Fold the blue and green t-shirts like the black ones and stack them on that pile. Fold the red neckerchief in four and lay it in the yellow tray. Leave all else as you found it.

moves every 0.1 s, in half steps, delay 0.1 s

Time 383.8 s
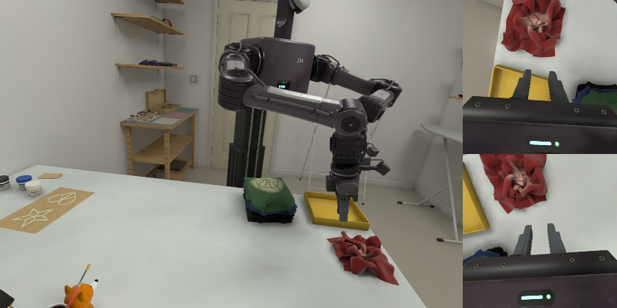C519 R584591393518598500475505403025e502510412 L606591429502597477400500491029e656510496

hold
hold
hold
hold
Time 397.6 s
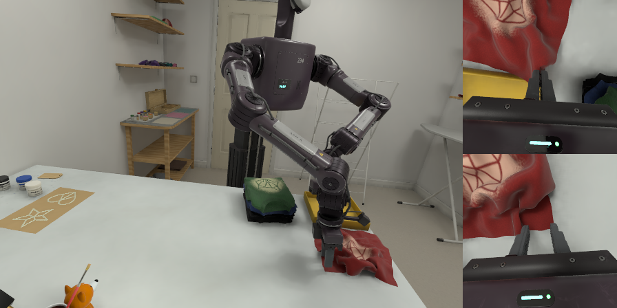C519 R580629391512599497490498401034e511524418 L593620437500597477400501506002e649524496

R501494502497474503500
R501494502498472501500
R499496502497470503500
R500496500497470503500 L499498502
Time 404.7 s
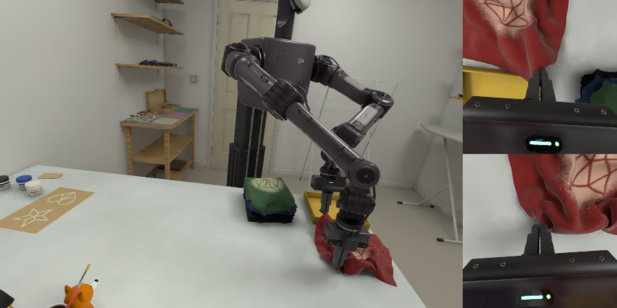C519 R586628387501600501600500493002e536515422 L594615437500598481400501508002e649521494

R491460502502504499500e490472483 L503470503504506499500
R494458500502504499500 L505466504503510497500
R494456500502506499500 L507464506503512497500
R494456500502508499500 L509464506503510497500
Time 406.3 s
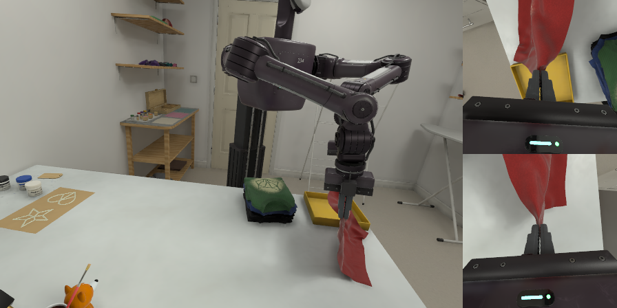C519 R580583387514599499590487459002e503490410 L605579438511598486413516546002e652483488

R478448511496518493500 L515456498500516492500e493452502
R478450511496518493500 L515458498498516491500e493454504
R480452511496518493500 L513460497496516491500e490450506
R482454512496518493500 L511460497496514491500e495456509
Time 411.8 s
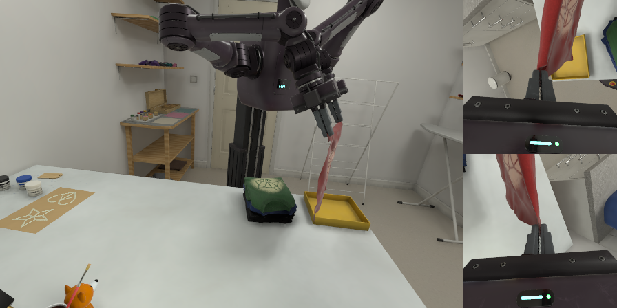C519 R565534399543587475575450457002e462475423 L596534453543587475425550543002e617429500

B492491489
B484484480
B476477471
B469470462
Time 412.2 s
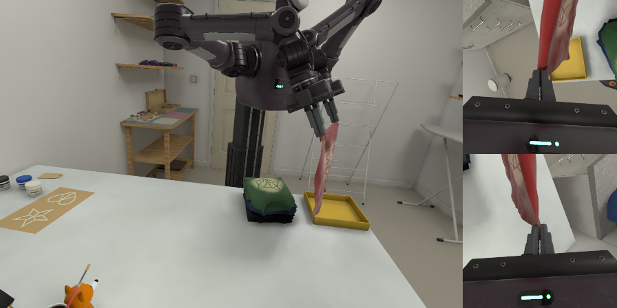C519 R558534400542587474574451454002e453475427 L590534452542587474426549546002e611429499

B464464455
B459461450
B456458446
B454456443
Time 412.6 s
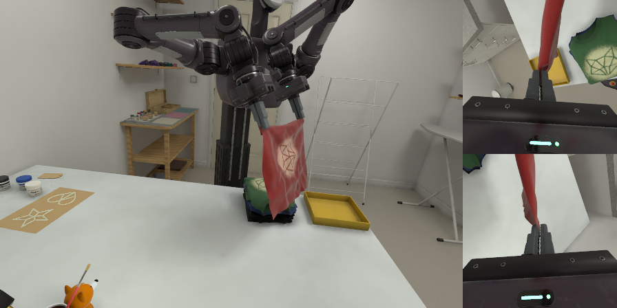C519 R512534407538587468565450443002e409475453 L552534454538587467434550556002e578429497

B453456442
B453456443
B455458445
B459461450
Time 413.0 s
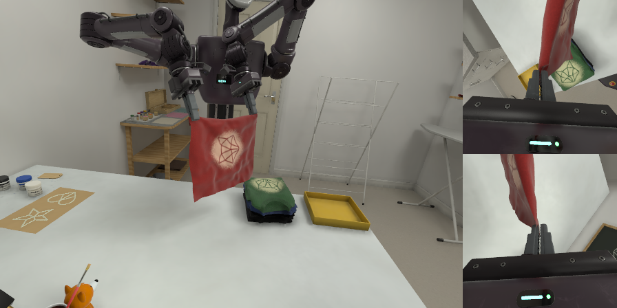C519 R469534421533587462556450434002e380475478 L516534461532587462444550566002e552429498

B464465455
B470471462
B476477470
B484484480
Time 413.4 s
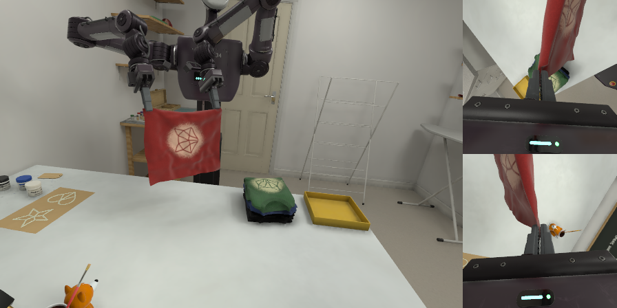C519 R433534440527586458546450427002e353475508 L485534473527586457454550573002e527429504

B491491489
hold
hold
R504498501
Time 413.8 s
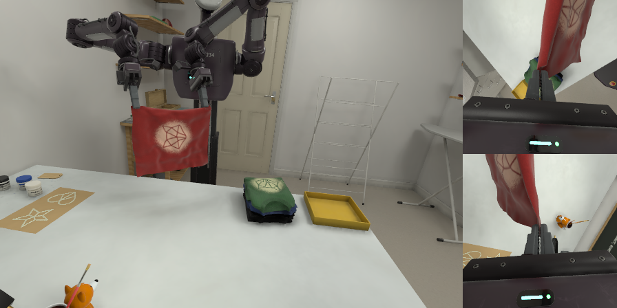C519 R423534446525587457543450425002e347475517 L477534476525587456457550575002e520429506

hold
hold
hold
hold
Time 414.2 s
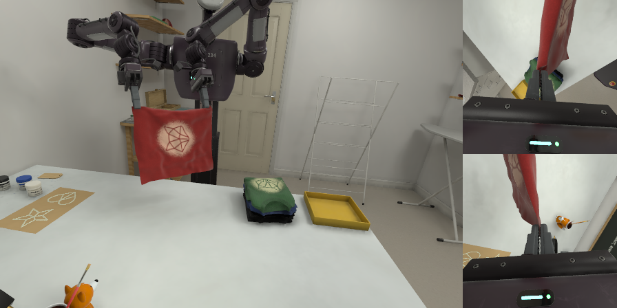C519 R424534445525587457543450425002e346475518 L477534476525587457457550575002e519429506

hold
hold
hold
hold
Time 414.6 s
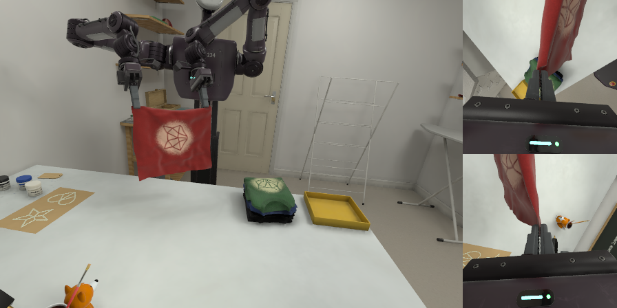C519 R424534445525587457543450425002e346475518 L477534476525587457457550575002e519429506

hold
hold
L501498502
hold
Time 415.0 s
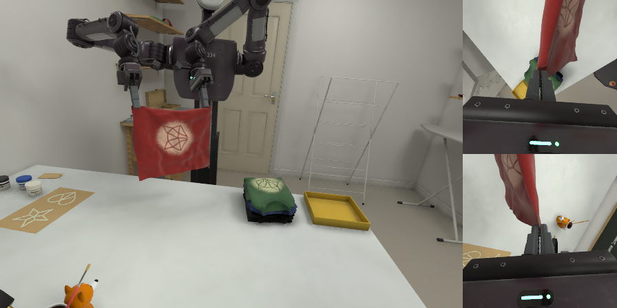C519 R423534446525587457543450425002e346475518 L477534476525587457457550575002e519429506

hold
R501498502
hold
hold
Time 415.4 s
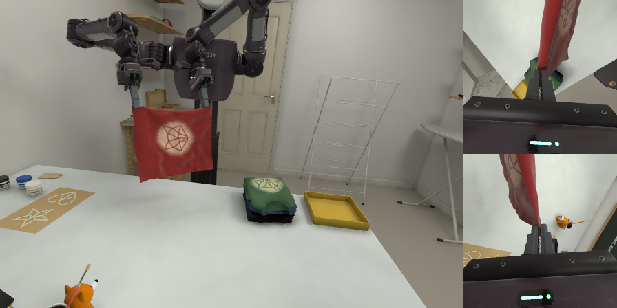C519 R424534445525587457543450425002e346475518 L477534476525587457457550575002e519429506

hold
hold
hold
hold
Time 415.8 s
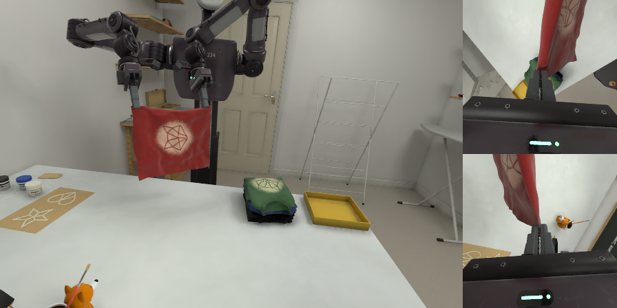C519 R423534446525587457543450425002e346475518 L477534476525587457457550575002e519429506

hold
hold
hold
hold
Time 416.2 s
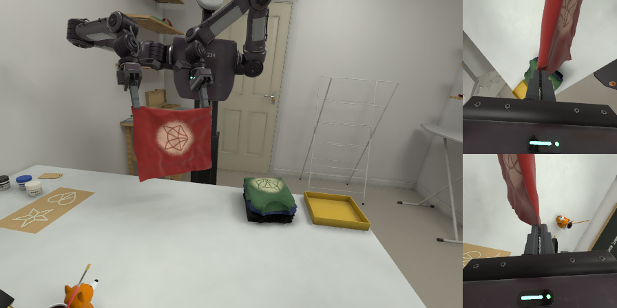C519 R423534445525587457543450425002e346475518 L477534476525587457457550575002e519429506

hold
hold
hold
hold
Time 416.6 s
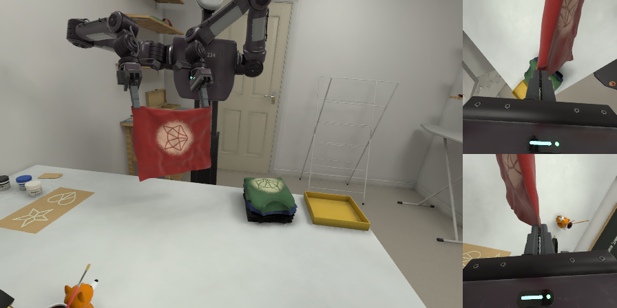C519 R423534446525587457543450425002e346475518 L477534476525587457457550575002e519429506

hold
hold
hold
hold
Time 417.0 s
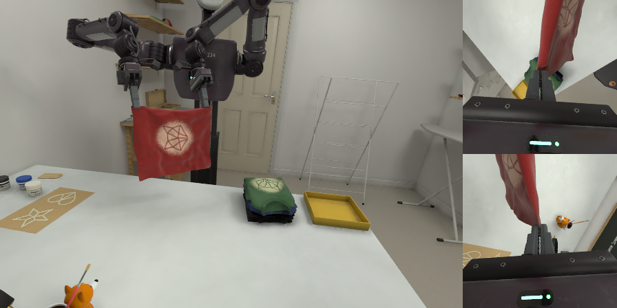C519 R423534446525587457543450425002e346475518 L477534476525587457457550575002e519429506

hold
hold
hold
R497506510 L497508510
R493514517502500501500 L493516517502500501500
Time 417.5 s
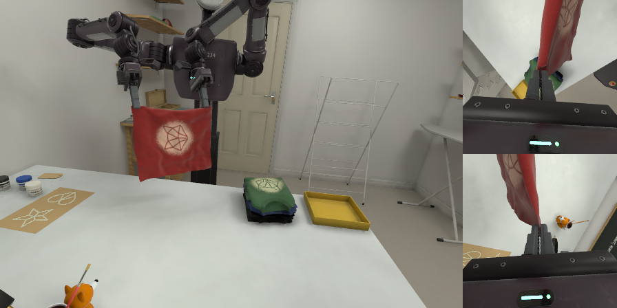C519 R423534446525587457543450425002e346475518 L477534476525587457457550575002e519429506

R490520520 L490520520
R488522520501500502500 L488522520501500502500
R488524520501500502500 L488524522503500503500
R490526522503500503500 L490528522
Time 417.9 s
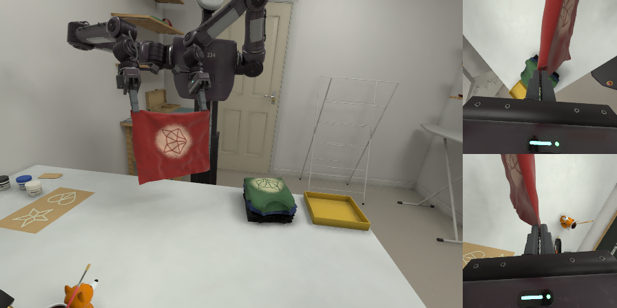C519 R420539449524587458544452424002e344478522 L474539480524587458456549576002e514432504

R490530522 L490532520501500502500
R490532520502500501500 L491532518503502503500
R491534518504500501500 L491534518
R492536514503500503500 L493536517504500501500e474518489
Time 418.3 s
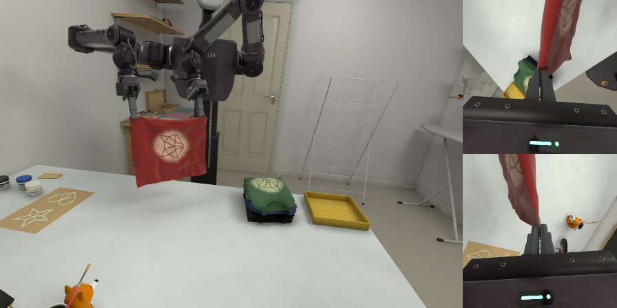C519 R418545453523588460544453423002e342480524 L472545484523589460456546577002e511435501

R495538511503500503500 L497540512503500503500e478518488
R499542510503500503500 L498542508505500504500
R500546506505500504500 L500546508505500504500
R500550506507500504500 L500550506507500504500
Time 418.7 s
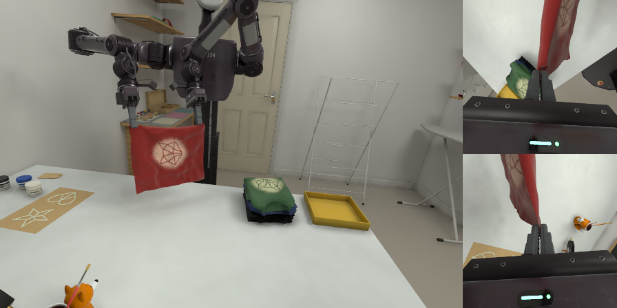C519 R416556456521590463545457422002e342483523 L470555486521590463455543578002e505441497

R501548504505500504500 L501550504507500504500e496540468
R501548502505502504500 L501548502507500504500e504548462
R508544494507500504500 L508544494507500506500e513542466
R513538483507500506500 L515540483507500506500
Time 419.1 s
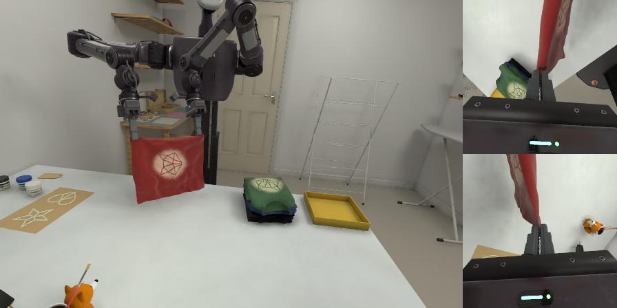C519 R416567456519593468546463419002e345485517 L470567486519593468454537581002e505450490

R520534472507500506500e532494444 L521534470507500504500
R524530465507500504500 L525532463507502504500
R525528463507500504500 L525530463507502506500
R524528465507500504500 L522528465507500506500
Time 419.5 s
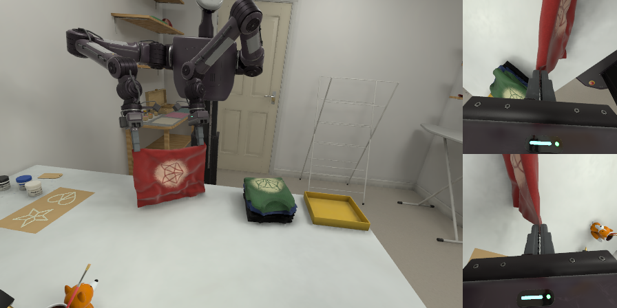C519 R420574450516595472547468418002e351484508 L474574480516595473453532583002e510453487

R522528467505500504500 L522528467507500504500e541528480
R522528467505500504500 L522528467505500504500e546540477
R521528468507500504500 L521530468505500504500e550546476
R522528467507500504500 L523530469507500504500e549548480
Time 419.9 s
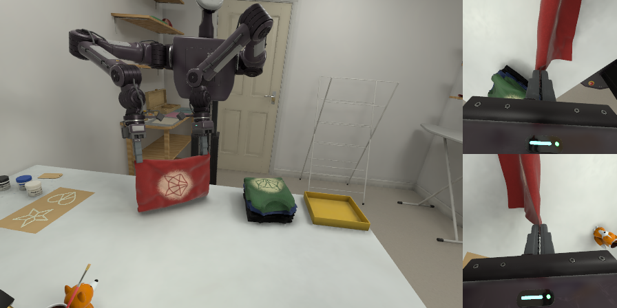C519 R425581441513597478548474416002e359486497 L478581472513597477452526584002e520459482

R521530468505500504500 L523530469507500504500e548548484
R520530472505500504500 L521530470505500504500e543550487
R518528474505500504500 L518530474505500504500e538548490
R516526473505500504500 L517530476505500504500e535546493
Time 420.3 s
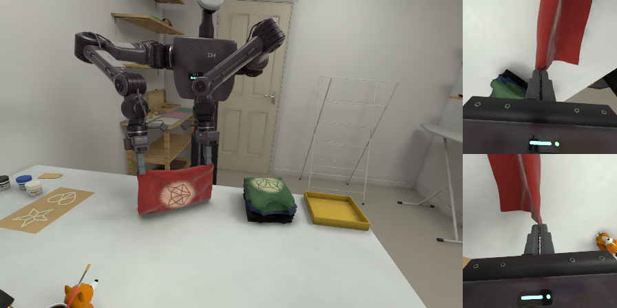C519 R429588434510598483549480415002e369489489 L483588464510598483452520585002e530470479

R517528476505500504500 L517528476505500504500e535548495
R517526476503500503500 L515526475503500503500e536548497
R515524477503500503500 L515526475503500503500e527544499
R514524479503500503500 L514524479503500503500e525542501
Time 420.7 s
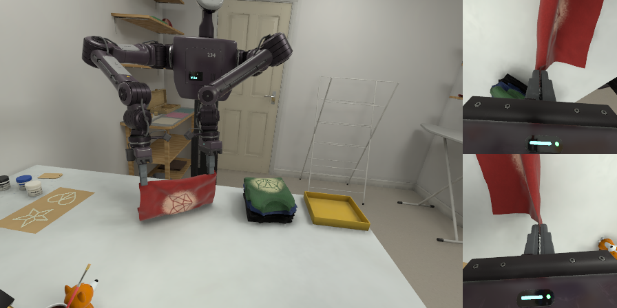C519 R433595427508599488549485414002e381493482 L486596457507599487451515586002e539482478

R514522481503500503500 L514522481503500503500
R513520483503500503500 L513522483503500503500
R511520484 L511520484503500503500
R511516484501500502500 L511516484503500503500e502522501
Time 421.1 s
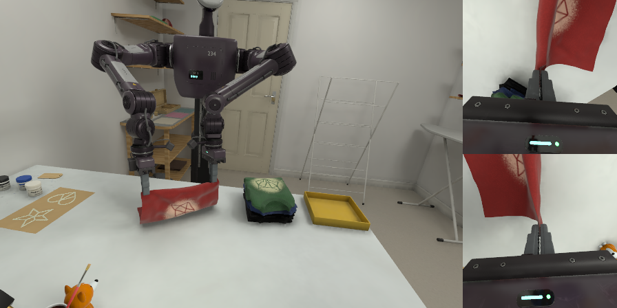C519 R435600423506599490550489414002e389495480 L489600453506599490451512586002e542486478

R508516486503502503500 L510516486e506526500
R508514488 L509512488502500501500
Re524510496 L506506493e502516501
hold
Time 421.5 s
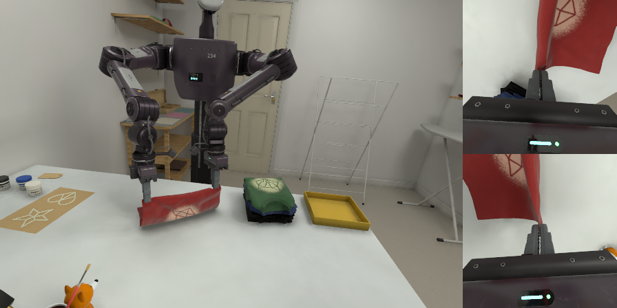C519 R438604419504600492549491413002e396500478 L491604449504600492451509587002e543490478

hold
hold
hold
hold
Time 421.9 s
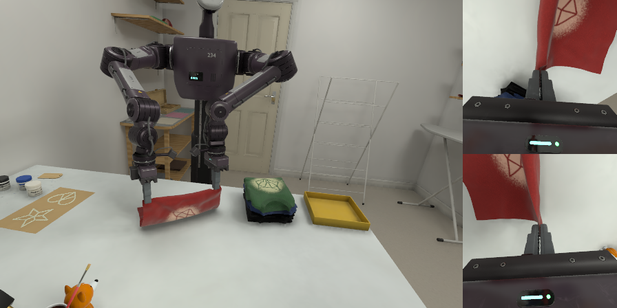C519 R438604419504600492549491413002e396500478 L491605449504600492451509587002e544492478

R499498502 L498498499
R498498501
hold
L499500502
